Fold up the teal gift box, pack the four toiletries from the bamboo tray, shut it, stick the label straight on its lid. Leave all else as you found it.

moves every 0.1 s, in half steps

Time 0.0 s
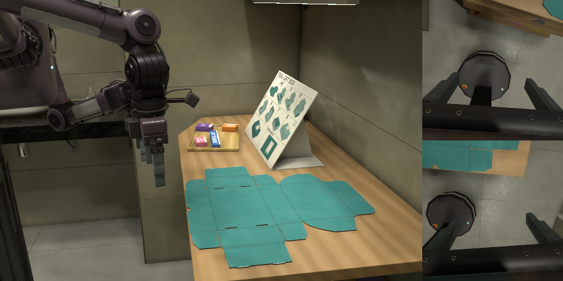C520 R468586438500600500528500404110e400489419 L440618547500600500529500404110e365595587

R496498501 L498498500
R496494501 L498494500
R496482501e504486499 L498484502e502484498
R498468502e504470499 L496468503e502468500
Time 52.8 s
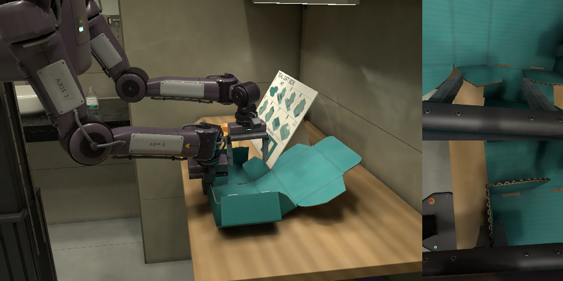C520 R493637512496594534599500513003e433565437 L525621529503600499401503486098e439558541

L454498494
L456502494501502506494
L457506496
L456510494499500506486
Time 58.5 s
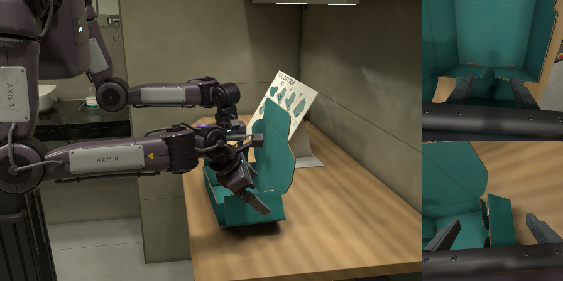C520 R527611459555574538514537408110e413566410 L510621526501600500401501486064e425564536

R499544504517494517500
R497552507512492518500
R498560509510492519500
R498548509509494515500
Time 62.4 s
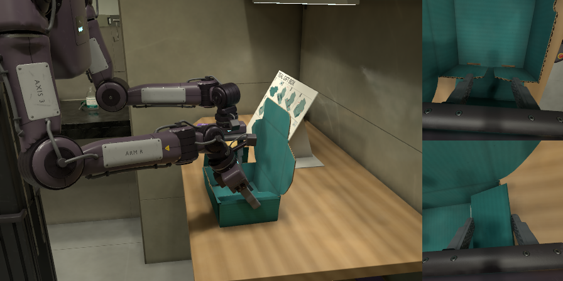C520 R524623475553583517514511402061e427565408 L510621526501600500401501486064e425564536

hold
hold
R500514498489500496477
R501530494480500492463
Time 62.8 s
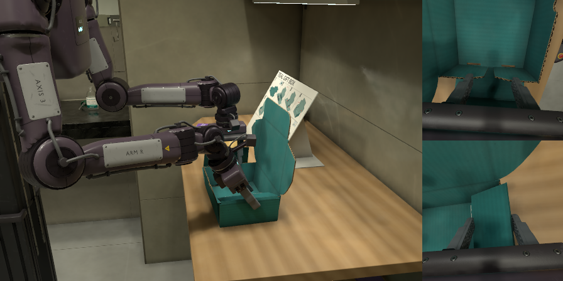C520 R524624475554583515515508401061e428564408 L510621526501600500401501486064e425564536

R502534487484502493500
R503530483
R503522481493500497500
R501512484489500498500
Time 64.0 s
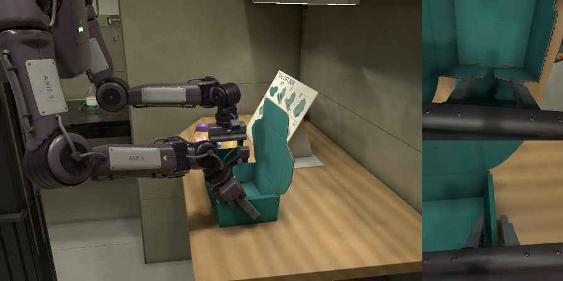C520 R525631470562578506515496401025e432563404 L510621526501600499401501486064e425564536

R502498491499502494500
hold
R503498493498502498500
hold
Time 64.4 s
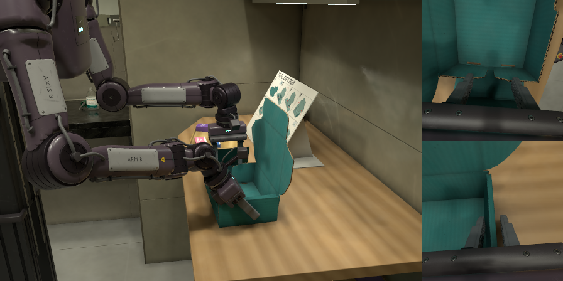C520 R525631470564577506515495401022e432563404 L510621526501600499401501486064e425564536

hold
R502500498498500498500
hold
R502502500
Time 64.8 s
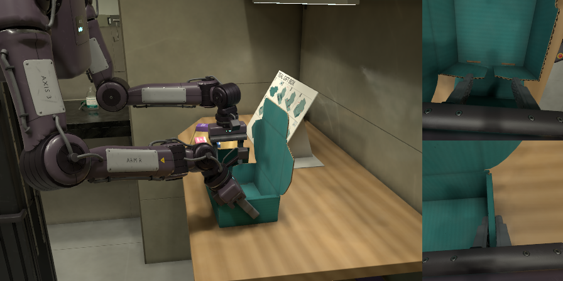C520 R525631469563577507516496401009e431563403 L510621526501600500401501486064e425564536

hold
hold
R502508500489504498504
R502516498485504497508
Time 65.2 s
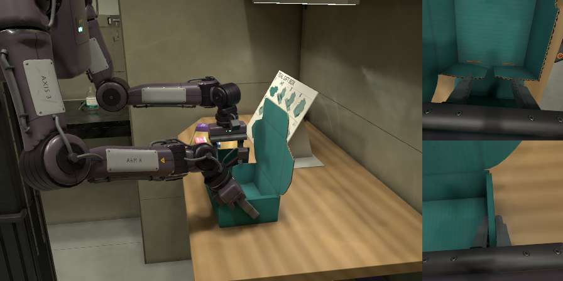C520 R525631469563577507516496401009e431563403 L510621526501600500401501486064e425564536

R502522498483504497500
R501530496483504497510
R502538498485502497497
R502540498487502496497
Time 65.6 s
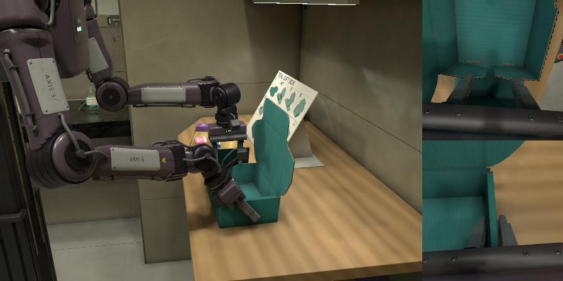C520 R525633469564577501516489402021e434562405 L510621526501600500401501486063e426564536

R501544496487504496500
R501544496487504496503
R504502501500500500500 L504502501500500500500
hold
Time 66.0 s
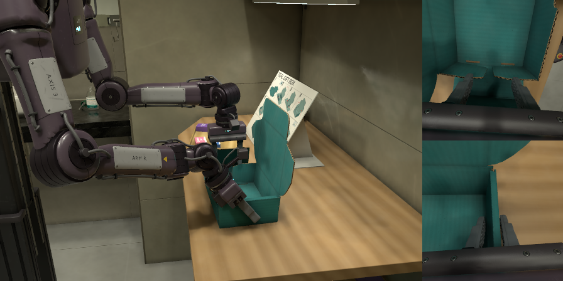C520 R525633469561579500518486403025e434563406 L510621526501600499401501486064e426564536

hold
hold
R498504498499502494497
hold
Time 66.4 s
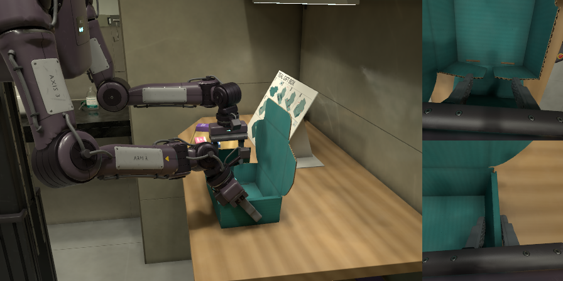C520 R526632469563578500517486402025e435563406 L511620526501600500401501486064e425564536

hold
R502500500503500495500
R504496499507502495488
R506494499511502494500
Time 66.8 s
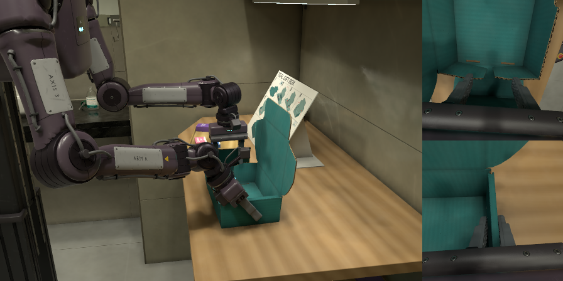C520 R527632469563577501516488402015e434563405 L511620526501600500401501486064e425564536

R506494499511502494493
R506496499505502493493
R504498497501502494494
R504500497499502494495
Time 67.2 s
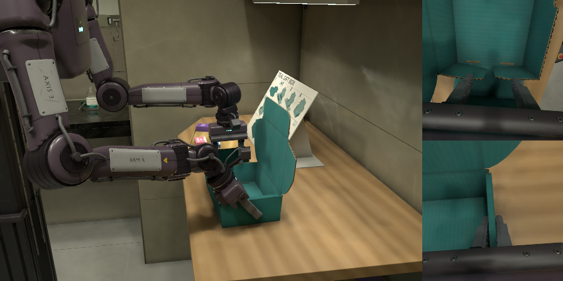C520 R527631469564577507516495401010e432563404 L511620526501600500401501486064e425564536

R503502495497502494495
hold
hold
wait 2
R503500495493504493500
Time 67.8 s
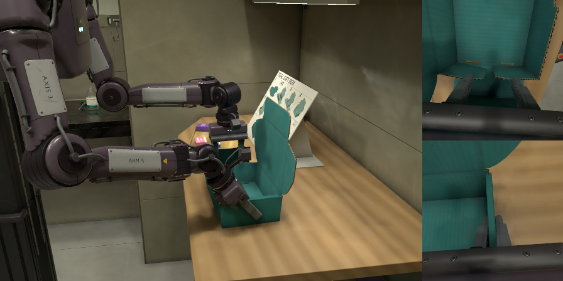C520 R527632469563577508516497401009e431563404 L511620526501600500401501486065e425564536

hold
hold
R506510497491502494500
R507516497488502492500
R507522497486502492500
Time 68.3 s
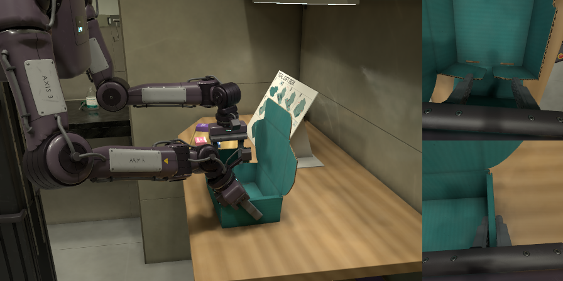C520 R527632469563577507517495402010e432563404 L510620526501600500401501486064e425564536

R505530495484504491500
R505536495484504491500
R505542493484506491505
R505546493484506493500
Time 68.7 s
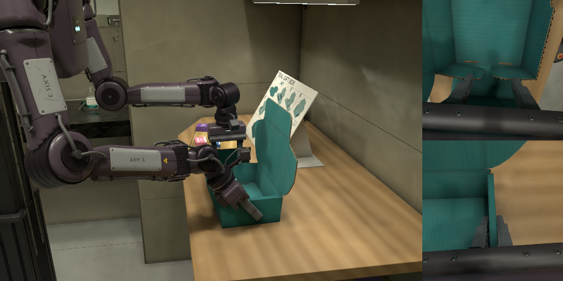C520 R527632469565576505518491402012e433563405 L510620526501600500401501486064e426564536

R505548493482506493510
R504502501500500500500
hold
hold
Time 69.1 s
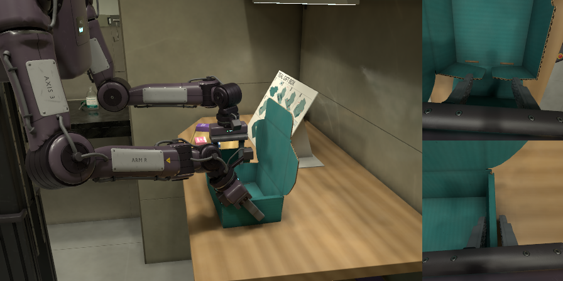C520 R528632470562578507520493402022e432563405 L511621526500600500401500486064e426564536

hold
R496502501497502494490
R496504501
hold
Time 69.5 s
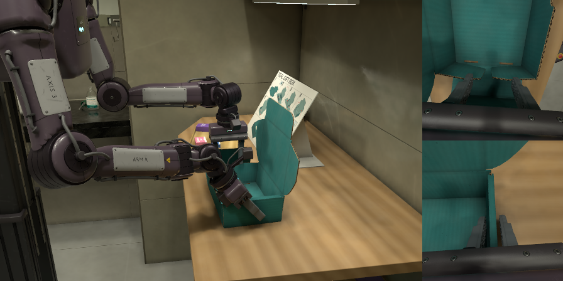C520 R528632469564577506519492402022e433563405 L511620526501600500401501486064e425564536

R496504501
R498502500502502498480
R500498500504504497500
R502496500501504496500
